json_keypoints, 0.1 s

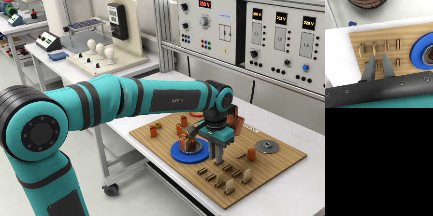R 521 136 123, 0 1 -100, -27 96 1, 17. Camera 30 -612 796, 35 81 -47, 90 -44 -9
{"arm": {"points": [521.4, 135.0, 243.0, 526.4, 118.1, 122.8, 516.5, 154.0, 123.1]}}

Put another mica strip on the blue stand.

{"arm": {"points": [522.7, 120.4, 239.1, 525.9, 102.2, 119.1, 519.9, 138.5, 119.1]}}
